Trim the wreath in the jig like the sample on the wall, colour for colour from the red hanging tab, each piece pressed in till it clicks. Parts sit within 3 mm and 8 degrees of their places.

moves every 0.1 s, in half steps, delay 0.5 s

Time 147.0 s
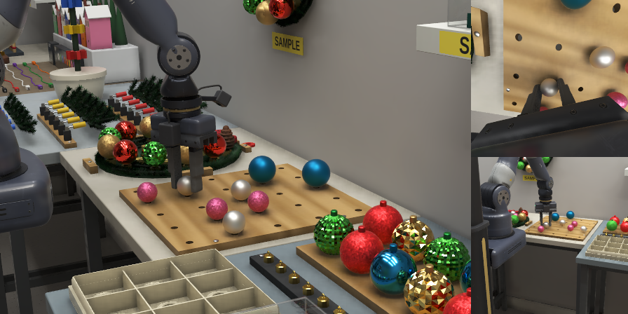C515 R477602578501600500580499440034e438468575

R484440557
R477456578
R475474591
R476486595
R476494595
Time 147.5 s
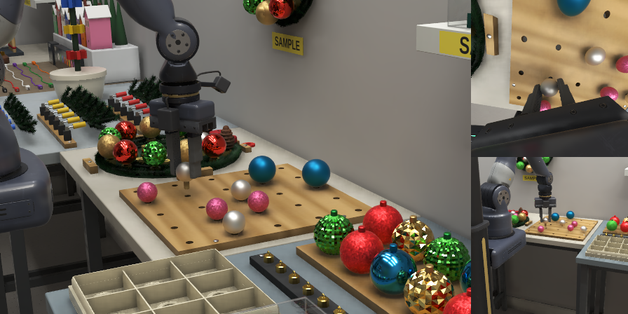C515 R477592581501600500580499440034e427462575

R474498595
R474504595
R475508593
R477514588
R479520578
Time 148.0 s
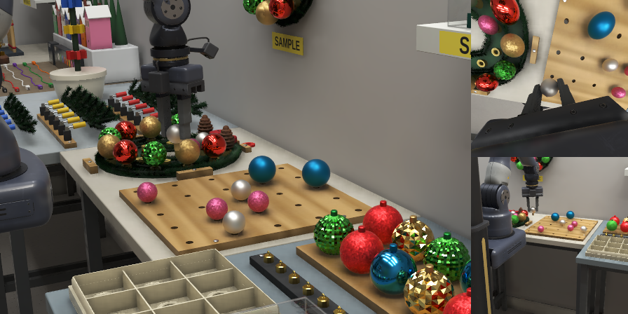C515 R471583601501600499580499440034e420460581

R484526557
R491528534
R496518515
hold
hold
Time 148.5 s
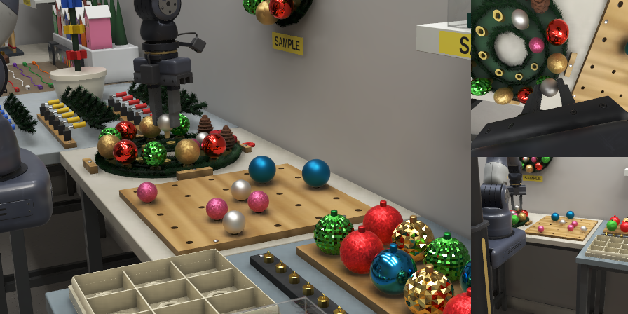C515 R464584627501600499580499440034e419462593

hold
hold
hold
hold
hold
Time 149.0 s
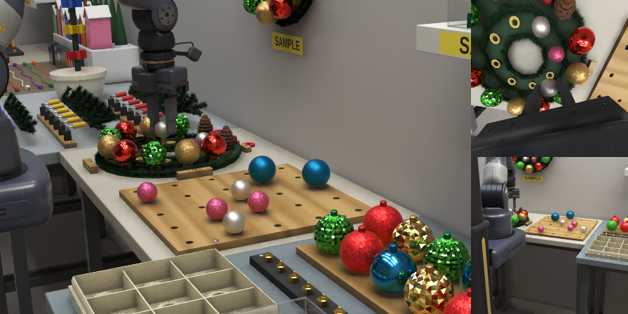C515 R462590636501600500580499440034e422465600

R501522496
R501542496
R500542498
R500534498
R500530498
R500526498
R500516498
hold
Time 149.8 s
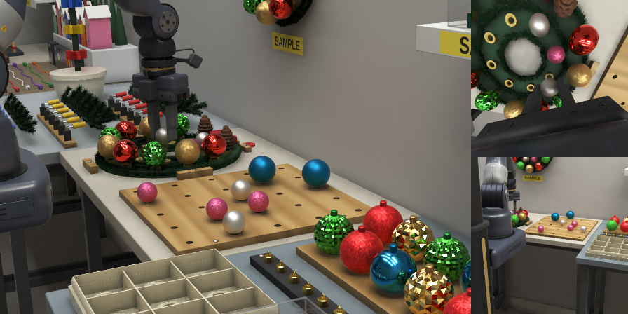C515 R462594635501600500580499440034e425467602

R500500498
R500492498
R500490498
hold
hold
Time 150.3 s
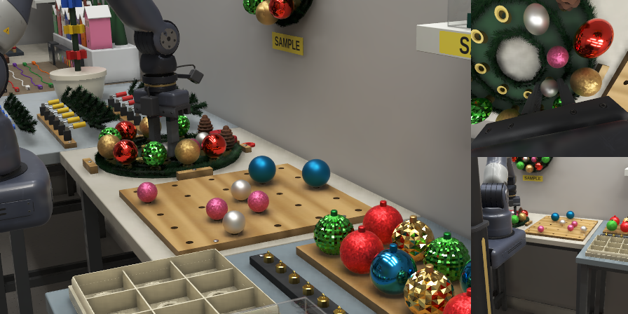C515 R462601636501600500580499440034e429470605

hold
R500500498
R500504498502500502508
hold
R498500498500500500500
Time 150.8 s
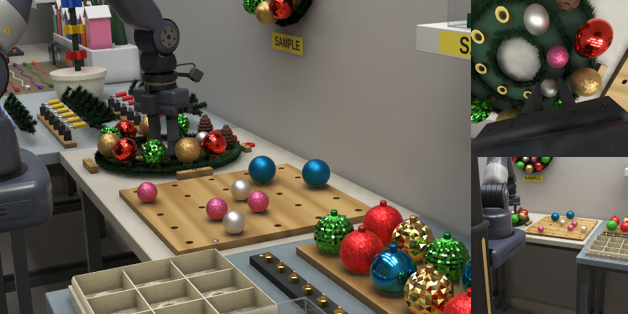C515 R462600635501600500580499440034e428470605

hold
R500496498
R500480498
R499460494
R498446476500504500500
R499440452500508500500
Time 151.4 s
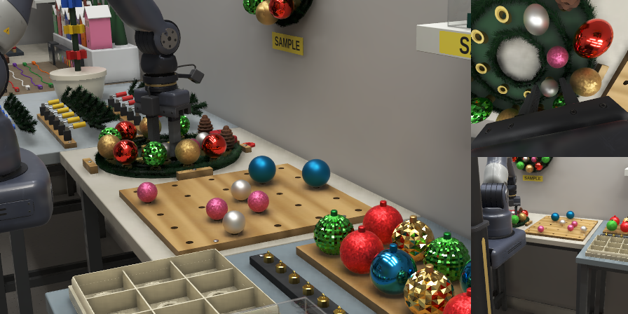C515 R462601635501600500580500440042e428470605

R497452428500512500500
R497470410500516500505
R497482401500516500500
R497490399500516500500
R497496397500516500500
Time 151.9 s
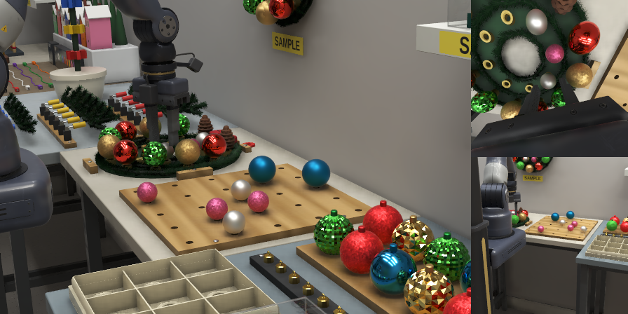C515 R462593633501600500579500439042e424466600

R499498397498516500500
R499500397498518500500
R497504399498516500500
R498506403498516500500
R499508413498516500500
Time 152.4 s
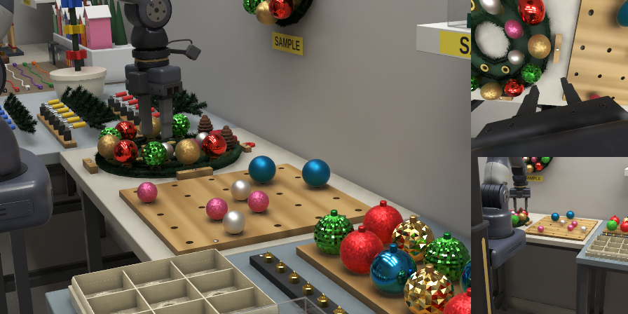C515 R462585609501600501570500428047e416459584

R500510433498514498500
R499514452498510500500
R500510476500506500500
R501504492
hold
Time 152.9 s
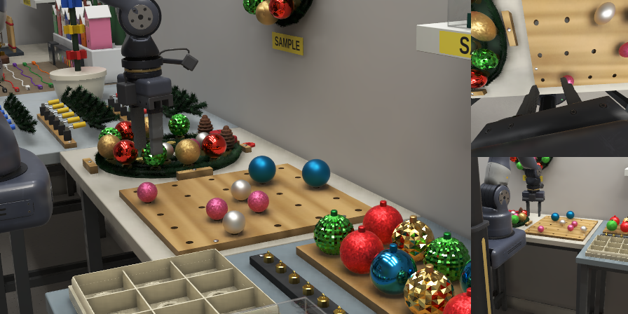C515 R461586582500600501557500418047e413457574

hold
hold
hold
hold
R500500502
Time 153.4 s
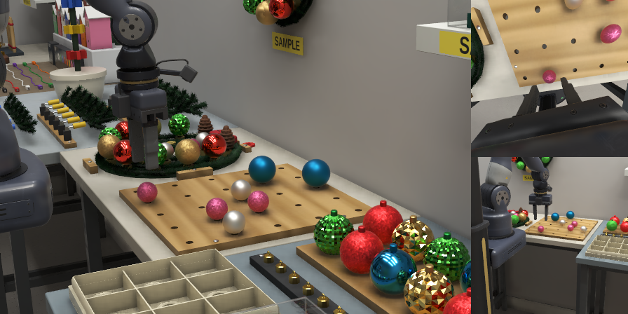C515 R461588571501600501550500414047e415457570

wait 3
R500530500
R500556500
R500558500
R500546498
R498530498
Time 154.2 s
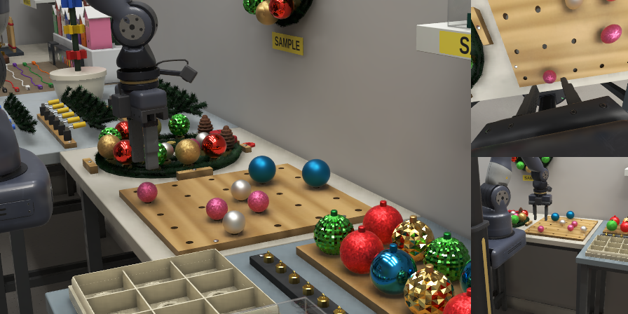C515 R461588571501600500550500414047e415457570

R498516500
R500506500
hold
hold
R498500500500500500484
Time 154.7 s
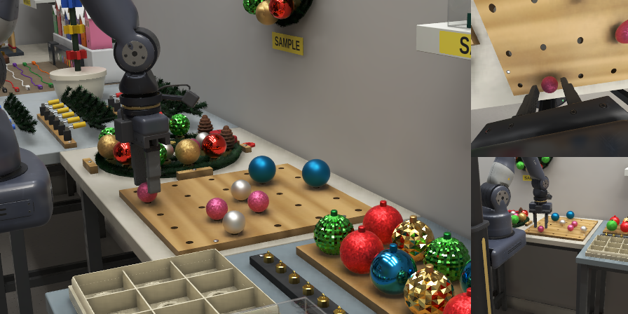C515 R461600571500600500550500414047e430463570

hold
hold
hold
R500496498
R500480498
